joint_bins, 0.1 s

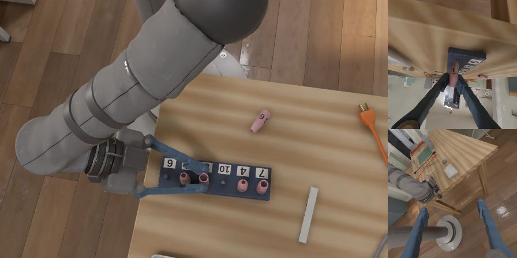R joints 50 69 -39 93 -89 92 -59, 537 -331 224, 18 73 -66, 78 -52 -36, 124. L joints 91 -16 -132 68 -141 136 -70, 511 72 49, 14 83 -53, -99 17 1, 15. Camera 649 101 734, -32 -4 -95, 5 100 -6

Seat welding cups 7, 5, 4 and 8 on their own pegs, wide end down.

128 128 128 128 128 128 128 255 128 128 128 128 128 128 128 60
